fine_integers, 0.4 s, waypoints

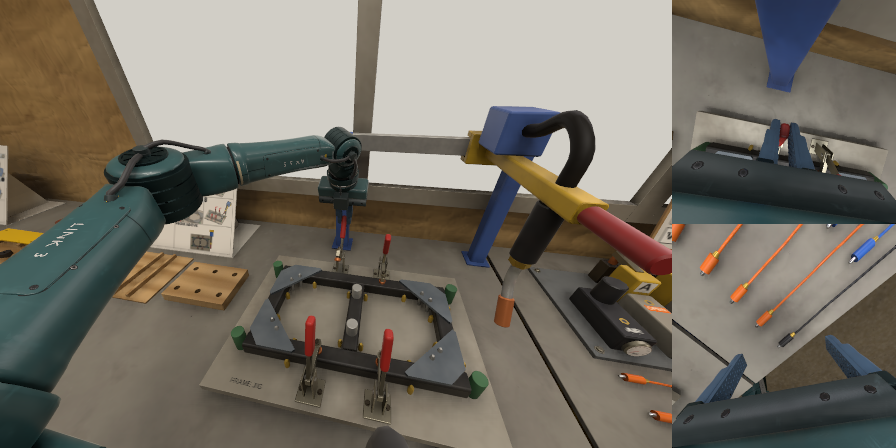R 193 -496 73, 1 0 -100, -50 -87 0, 110. L 622 91 152, 29 0 -96, 0 -100 0, 13. Base. Camera 118 17 463, 83 16 -54, 19 -98 0
19287,-49561,7273,-30350,8073,-166,11000,62234,9077,15229,31083,7,4559,1263,0,0,0

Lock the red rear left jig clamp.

19288,-49646,7216,-30348,8074,-180,11000,55662,8832,16729,31245,23,2569,0,-8,11,0
